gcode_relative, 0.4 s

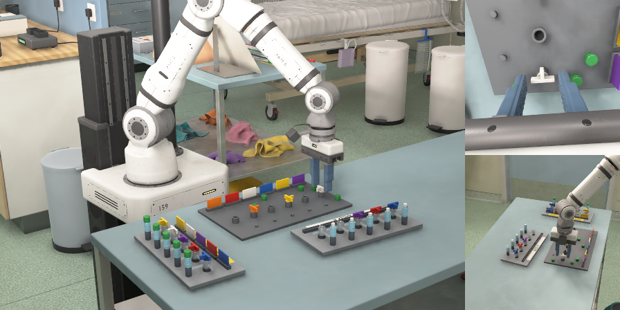R 507 219 905, 1 0 -100, -99 11 -1, 39. Base. Camera 1713 -1031 1604, -74 59 -34, 63 77 -3

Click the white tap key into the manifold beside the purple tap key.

G91 G1 X0.4 Y0.2 Z-7.5
